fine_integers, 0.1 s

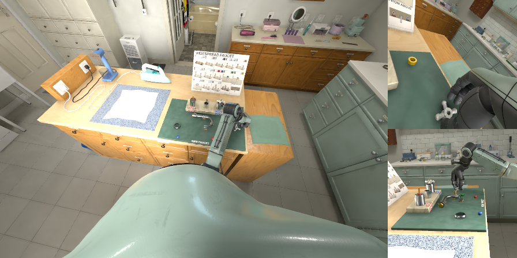R 544 -397 41, 0 1 -100, 20 -98 -1, 41, tips 19 26 149, 31 86 150, 8 86 150, -13 48 80. Camera 100 -13 762, 55 -10 -83, -18 -98 0
54443,-39705,4081,-31206,-3087,53,4141,1942,2558,14903,3077,8616,15000,813,8602,14969,-1340,4846,7963

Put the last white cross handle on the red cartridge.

54408,-39717,3243,-31219,-3087,24,4154,1951,2574,14819,3078,8594,14997,816,8594,14973,-1343,4845,7974
